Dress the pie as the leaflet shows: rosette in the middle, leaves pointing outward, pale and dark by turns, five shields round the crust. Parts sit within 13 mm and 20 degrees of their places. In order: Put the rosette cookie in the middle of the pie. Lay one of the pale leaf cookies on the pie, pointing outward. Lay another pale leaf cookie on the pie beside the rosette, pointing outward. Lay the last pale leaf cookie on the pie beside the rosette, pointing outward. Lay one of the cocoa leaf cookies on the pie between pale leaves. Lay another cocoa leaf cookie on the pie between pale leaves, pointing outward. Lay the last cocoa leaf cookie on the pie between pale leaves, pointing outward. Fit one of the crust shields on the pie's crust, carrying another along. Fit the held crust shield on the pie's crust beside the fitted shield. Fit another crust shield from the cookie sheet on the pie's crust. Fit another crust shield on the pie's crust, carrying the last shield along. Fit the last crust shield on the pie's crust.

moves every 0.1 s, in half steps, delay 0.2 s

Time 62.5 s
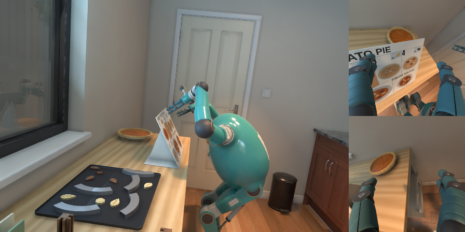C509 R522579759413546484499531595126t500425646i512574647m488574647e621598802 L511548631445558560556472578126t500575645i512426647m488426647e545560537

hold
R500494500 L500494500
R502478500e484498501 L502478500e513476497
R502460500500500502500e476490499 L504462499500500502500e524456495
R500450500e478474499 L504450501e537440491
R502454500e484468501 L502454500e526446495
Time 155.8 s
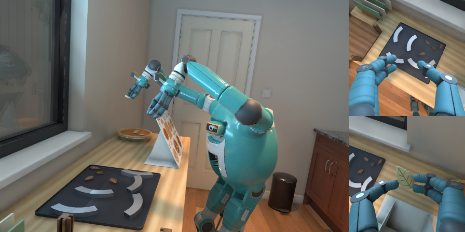C509 R443540599448584484467498594026t500476630i512520631m488518630e496521673 L485537484450584479464502593044t500531646i512470646m488470646e570526463

R484516603500508489500
R483522601502510489500
R483524601502510489500
R484528600502510489500
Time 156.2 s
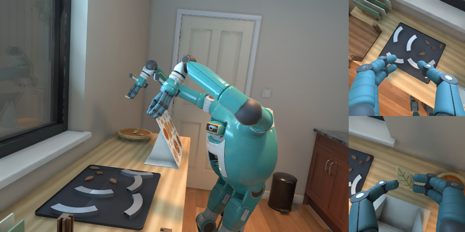C509 R440543621454588488474500596026t500476630i512520631m488518630e502522685 L485537484450584479464502593044t500531646i512470646m488470646e570526463

R486534598502510489500
R484540597502510489500
R484546594502510489500
R485552590502510489500
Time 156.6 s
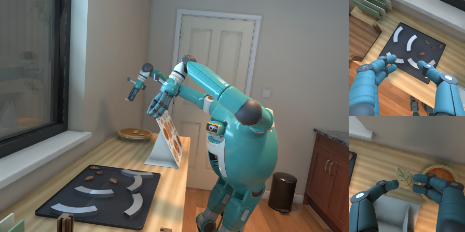C509 R436550643461592492481500598026t500476630i512520631m488518630e509523694 L485537484450584479464502593044t500531646i512470646m488470646e570526463

R485556587502510489500
R485562584502510489500
R486570577501510490500
R489576571501510490500
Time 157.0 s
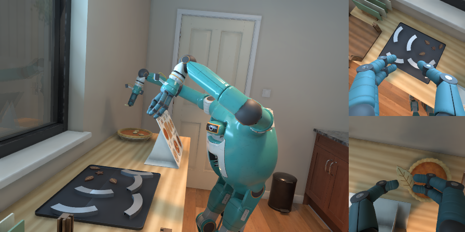C509 R433562663469595496489500599026t500476630i512520631m488518630e514525700 L485537484450584479464502593044t500531646i512470646m488470646e570526463

R490580564504510490500
R489588553504508490500
R491594546502508489500e487524493
R492598536502510489500
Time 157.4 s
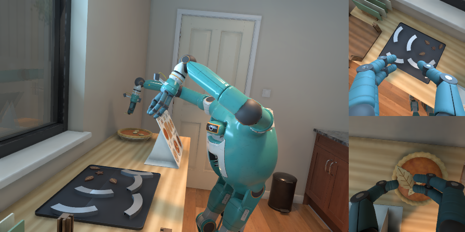C509 R431579679477597500496499600026t500476630i512520631m488518630e515529702 L485537484450584479464502593044t500531646i512470646m488470646e570526463

R494598524501510490500
R498590514502508491500
R499568507503506494500
R499538501501504496500
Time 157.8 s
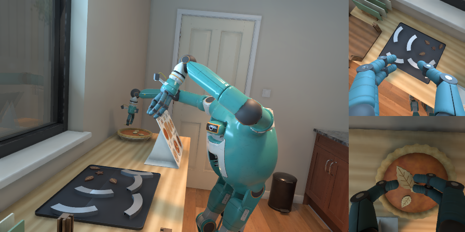C509 R430601686486599502503498600026t500476630i512520631m488518630e512536700 L485537484450584479464502593044t500531646i512470646m488470646e570526463

R500512500
R500500500
hold
R500502500
R504512498499504501500
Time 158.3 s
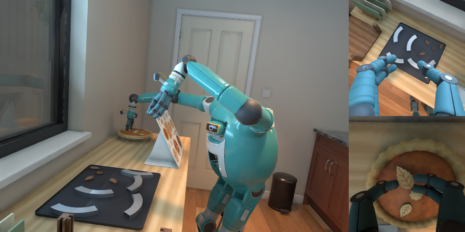C509 R430608687488599503505497600026t500476630i512520631m488518630e509540698 L485537484450584479464502593044t500531646i512470646m488470646e570526463

R506522497500506503500
R504524498
R501522501500502500500
R500518500
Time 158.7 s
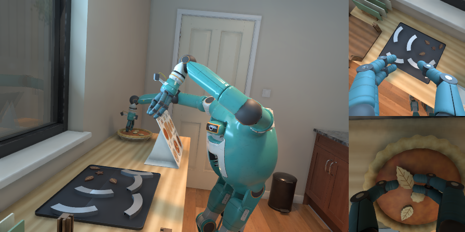C509 R430611686488599503507498600026t500476630i512520631m488518630e510541699 L485537484450584479464502593044t500531646i512470646m488470646e570526463

R500512500
R500506500
hold
Rt500504499i500496499m500498499
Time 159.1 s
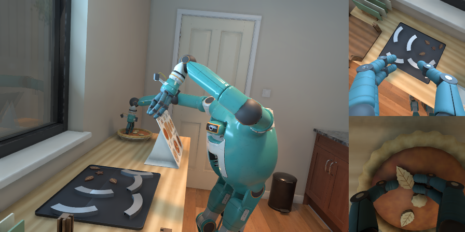C509 R431615686488599503508498600026t500476630i512520630m488518630e510543699 L485537484450584479464502593044t500531646i512470646m488470646e570526463

hold
Ri500497499
Rt500501500i500499500m500499500
R500504500t500499500i500501500m500501500
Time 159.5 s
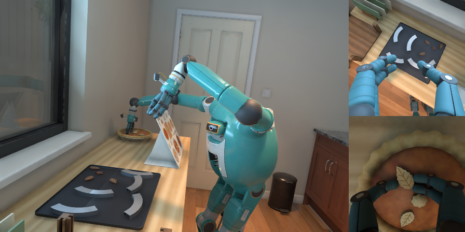C509 R431615686487599504508498600026t500476630i512520630m488518629e510543699 L485537484450584479464502593044t500531646i512470646m488470646e570526463

R500502500t500497500i500502500m500503500
R500498500t500496500i500504500m500504500
R500488500t500495500i500505500m500505500
R499472499t500494500i500507500m500508501
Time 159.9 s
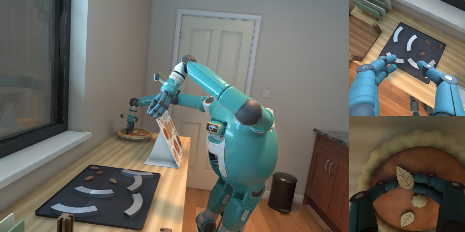C509 R431615686488599503508498600029t500474630i512521630m488519630e510543699 L485537484450584479464502593044t500531646i512470646m488470646e570526463

R500458497500500503500t500497499
R503446497t500500499
R503426494500500506500
R502410489500500508500
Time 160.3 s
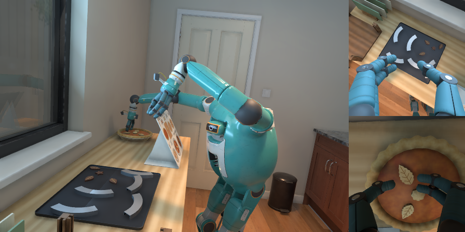C509 R431608686486599504508498600041t500469630i512528630m488527630e511540700 L485537484450584479464502593044t500531646i512470646m488470646e570526463

R504402484502502510500m500501500
R505400477502502510500
R506400467502502510500
R508404459502500510500
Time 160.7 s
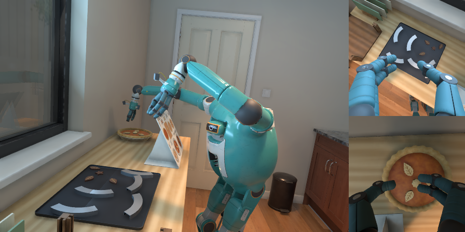C509 R431588683480598505509497600041t500470629i512528630m488528630e514533702 L485537484450584479464502593044t500531646i512470646m488470646e570526463

R508410450500500511500
R509416443499502510500
R509422435500502508500
R510428425502500510500e479482475
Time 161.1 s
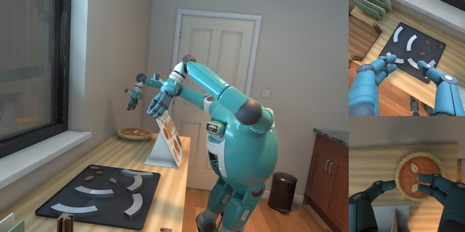C509 R433567673472596505510497599041t500470629i512529630m488528630e515527702 L485537484450584479464502593044t500531646i512470646m488470646e570526463

R511436417502500510500e478480471
R513446412500502508500
R513452409500502511500
R514464405502500510500
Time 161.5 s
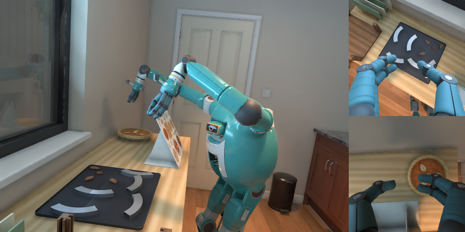C509 R435551656465593506511497599041t500470629i512529630m488528630e511523697 L485537484450584479464502593044t500531646i512470646m488470646e570526463

R514470402502500510500
R514474399499502510500
R514482399499502510500
R514488399502500510500
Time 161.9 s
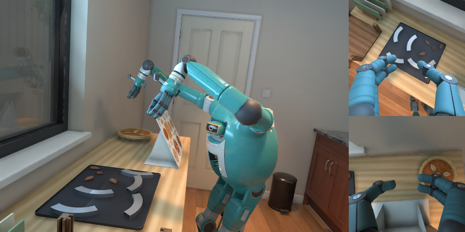C509 R438543635458590508512497599041t500470629i512529630m488528630e504521687 L485537484450584479464502593044t500531646i512470646m488470646e570526463

R514492396502500510500e476476434
R514494396500500511500e480472433
R516496403499500510500e485474434
R512502416500500508500e487478437
